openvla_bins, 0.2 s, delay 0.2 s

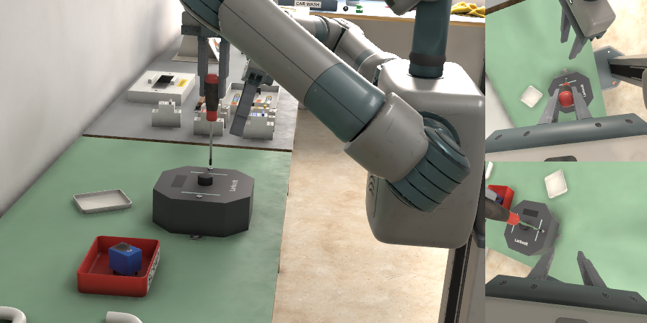R -14 -72 1762, -31 95 2, -7 -4 100, 58. L -63 -149 1617, -4 94 34, 97 12 -22, 28. Base. Camera 1512, 5 -94 -34

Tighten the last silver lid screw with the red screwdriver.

128 128 128 128 128 128 115 128 129 128 132 48 98 0 128 128 128
